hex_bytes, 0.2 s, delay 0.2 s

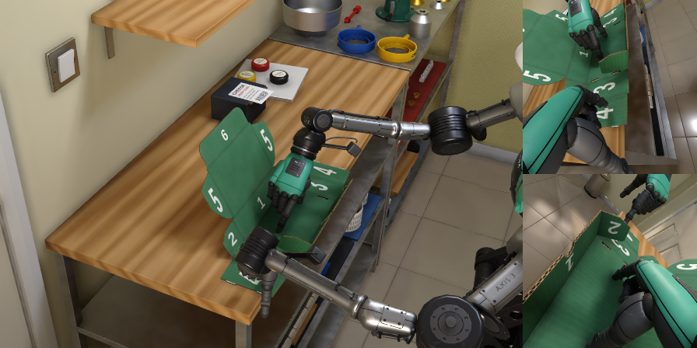R 84 1010 1229, -11 99 4, -44 -1 -90, 71, tips 15 -12 123, 15 103 124, 7 44 74, -10 40 67, -21 39 60. L 27 989 975, 1 100 0, -2 0 -100, 70, tips 15 12 123, 15 -102 125, 6 -44 74, -10 -40 66, -21 -39 59. Base. Camera 1863, 1 59 81, 100 -2 0

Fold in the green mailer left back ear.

8008008008008008006B280080080080C80680480080080080080080080080080065A6AD80C8017F26C941D800800800800800800800800800800800800800800800800800800
